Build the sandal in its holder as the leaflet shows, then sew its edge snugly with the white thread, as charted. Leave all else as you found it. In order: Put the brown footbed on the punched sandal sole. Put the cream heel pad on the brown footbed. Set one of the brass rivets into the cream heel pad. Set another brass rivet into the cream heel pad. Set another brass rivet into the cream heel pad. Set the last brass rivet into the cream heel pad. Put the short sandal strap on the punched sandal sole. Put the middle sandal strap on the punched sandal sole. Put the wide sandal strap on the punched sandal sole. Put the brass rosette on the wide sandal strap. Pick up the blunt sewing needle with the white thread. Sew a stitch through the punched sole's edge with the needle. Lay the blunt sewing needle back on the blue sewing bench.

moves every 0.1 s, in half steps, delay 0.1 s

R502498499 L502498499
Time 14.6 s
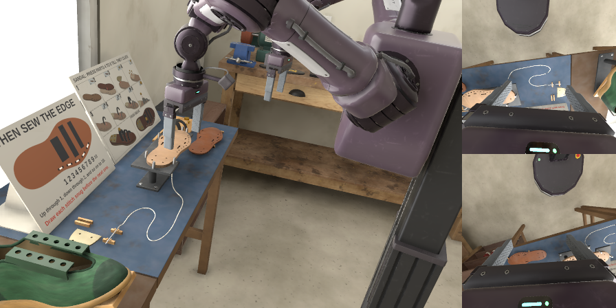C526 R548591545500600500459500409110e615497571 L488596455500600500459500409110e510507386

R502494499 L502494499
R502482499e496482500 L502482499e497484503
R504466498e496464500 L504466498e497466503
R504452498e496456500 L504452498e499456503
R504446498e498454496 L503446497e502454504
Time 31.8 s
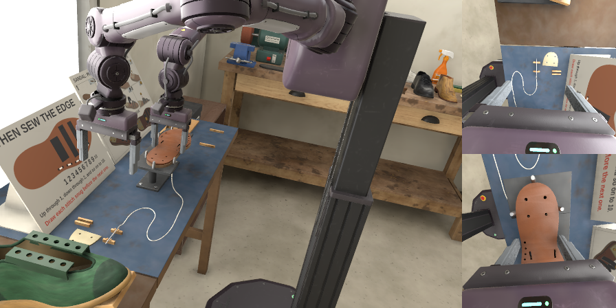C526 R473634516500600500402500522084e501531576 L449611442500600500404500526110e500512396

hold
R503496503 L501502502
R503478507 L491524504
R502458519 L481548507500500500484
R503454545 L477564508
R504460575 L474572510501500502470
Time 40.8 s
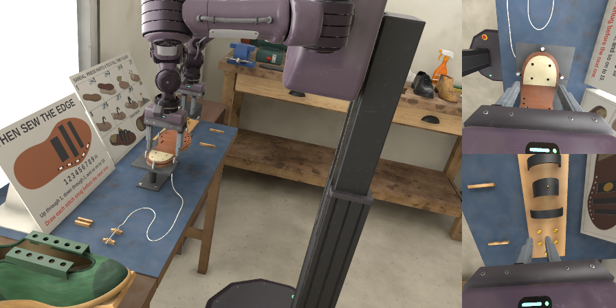C526 R477645623500600500402500520024e536527624 L471632508500600500402500521077e478529442

L488458455506500499500
L481468425510500498484
L475482408514500496500e530484398
L474496402515500495460e536488402
L476506410514500498460
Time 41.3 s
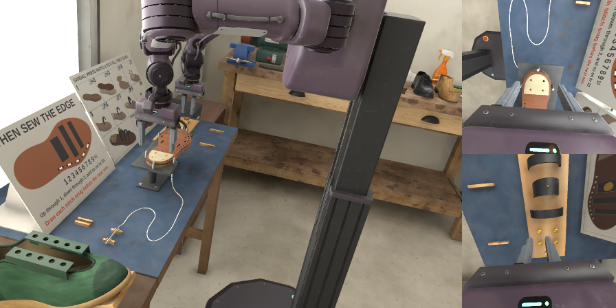C526 R478645623500600500402500520024e535526624 L466623493502600507402500521077e482523423

L477512418513498499460
L477518418512498497460
L477528416512500497465
L476538414514500498500
L477550416514500498500
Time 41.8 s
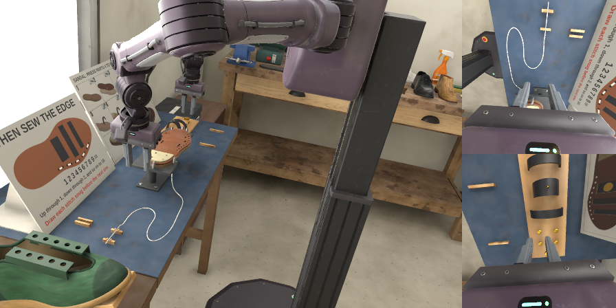C526 R478645623500600500402500520024e536527624 L459628470505598519402500521037e494524402

L482564427514500498500e514522487
L486574445514500498500e500526504
L493568466511498499500
L497554484506498499500
L500528496503500501500
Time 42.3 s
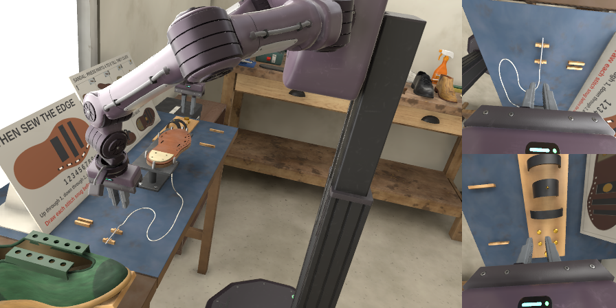C526 R477645623500600500402500520024e535526624 L454646452507594532402500520014e498531398

L502508499
hold
hold
R502520499 L502498499
R502542499
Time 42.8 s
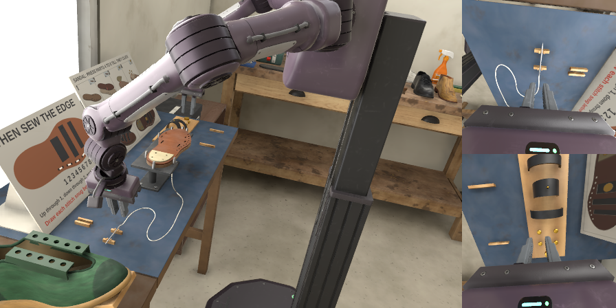C526 R478645623500600500402500520024e535526624 L454649452507594533402500520014e498533399

R502546499502502499500
R500536500
R502528499
R504522498
R504512498
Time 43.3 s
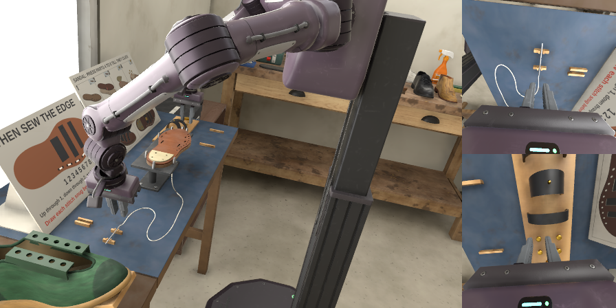C526 R477655623500600500402500521024e531533621 L454649452507594533402500520014e498533399

hold
hold
R503498501500500500476
hold
hold
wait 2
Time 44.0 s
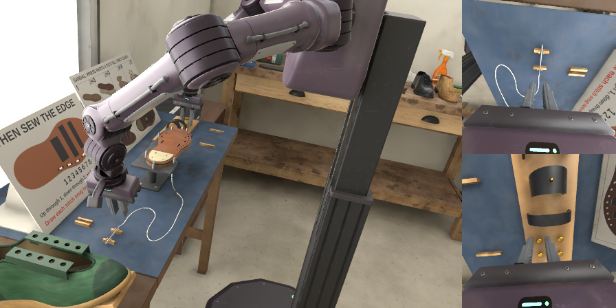C526 R477657623500600500402500521016e531534620 L454649452507594533402500520014e498533399

hold
R502496499
R501476497
R501454493
R501434478
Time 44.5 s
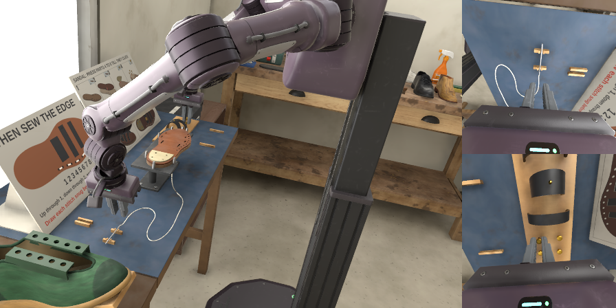C526 R477654623500600501402500521010e532533621 L454649452507594533402500520014e498533399

R501422460
R501424440
R500434425
R498446415
R497452409
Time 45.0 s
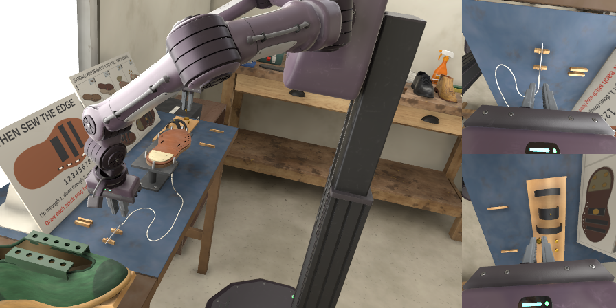C526 R477635608500600501402500521010e536523625 L454649452507594533402500520014e498533399

R499460408
R497464404
R499470403
R498474402
R498476402
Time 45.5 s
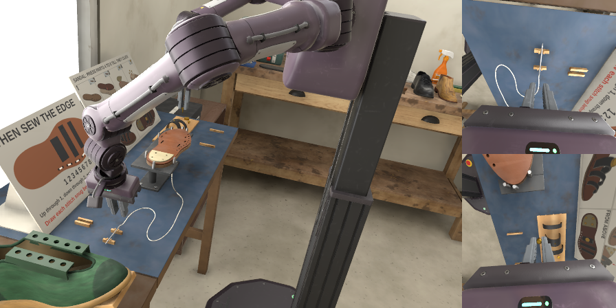C526 R476625581500600501402500521010e529519620 L454649452507594533402500520014e498533399

R500478401
R498482402e449496453
R498484400e448496445
R498486400e450500439
R498488402
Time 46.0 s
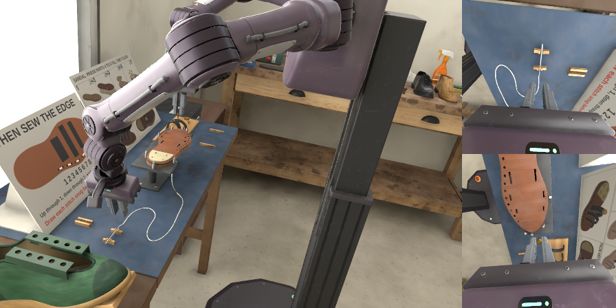C526 R474620554500600501402500521010e516519608 L454650452507594533402500520014e498533399

R498490402
R500492401
R500494401
R498496400
R498502402e470490406
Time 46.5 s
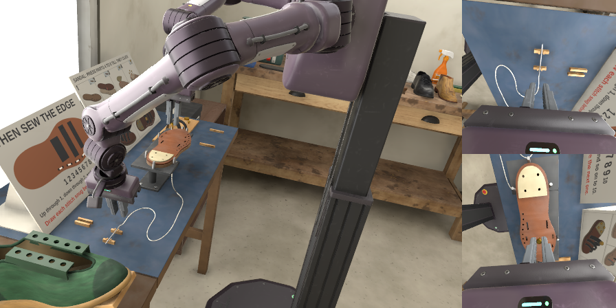C526 R473618526501600501402500521010e504521589 L454649452507594533402500520014e498533399

R498506402e475492404
R498510406e481508407
R501516411
R499522432
R501526455
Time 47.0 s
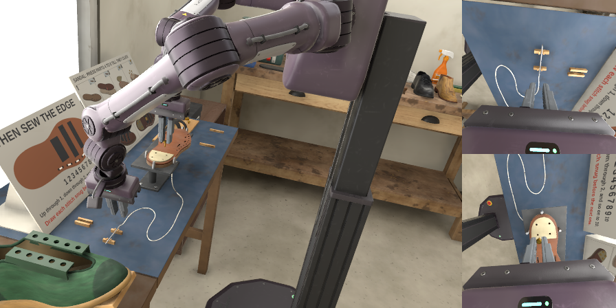C526 R472622499501600501402501521010e499522563 L454650452507594533402500520014e498533399

R502518481
R503504497
hold
hold
hold
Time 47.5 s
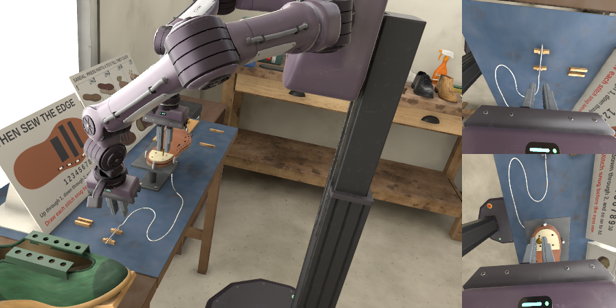C526 R472625495500600500402500521010e499525557 L454649452507594533402500520014e498533399

hold
R502500504
R503500505
hold
hold
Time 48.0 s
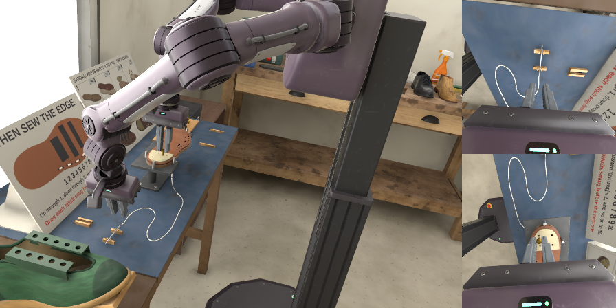C526 R472625495500600501402500521010e499525557 L454650452507594533402500520014e498533399

hold
R503504501
R505512502498500501500
R505516502
R503514503
R501516502
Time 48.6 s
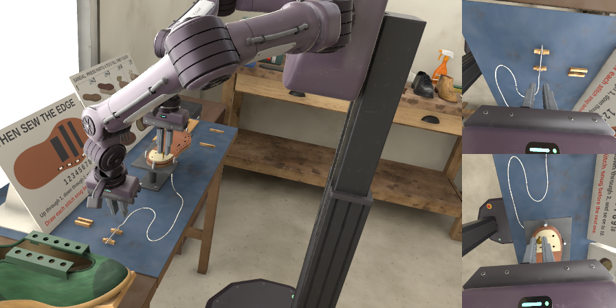C526 R472627495500600500402500521010e499526557 L454650452507594533402500520014e498533399

R501518502
R503518501
R503514503
R503512503
R503516503
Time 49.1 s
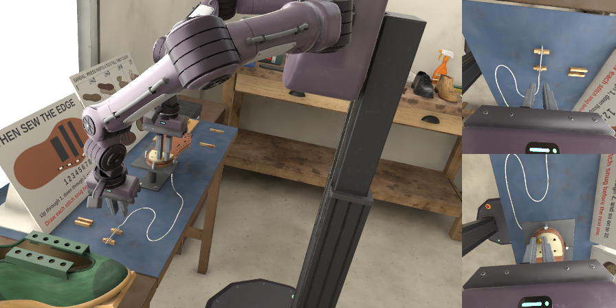C526 R472632495500600500402500521010e499529556 L454649452507594533402500520014e498533399

hold
hold
R503514503
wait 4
L499498503
hold
